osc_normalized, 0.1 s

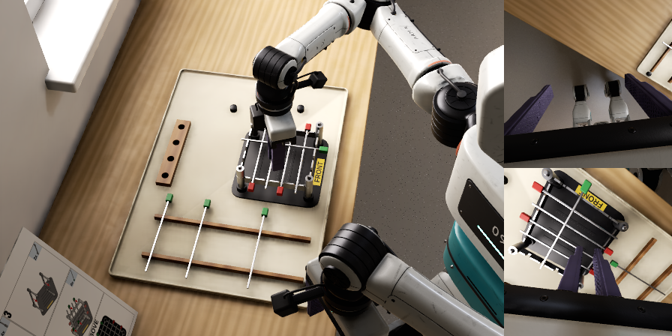R 309 -434 93, 0 0 -100, 23 97 0, 20. L 441 24 263, 0 0 -100, 0 -100 0, 128. Camera 704 362 1260, -24 -55 -80, -90 44 -4

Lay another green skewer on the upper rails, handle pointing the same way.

[0.093, 0.104, 0.000, 0.004, 0.000, 0.246, 0.69, 0.000, 0.000, 0.000, 0.000, 0.000, 0.000, -1.00]
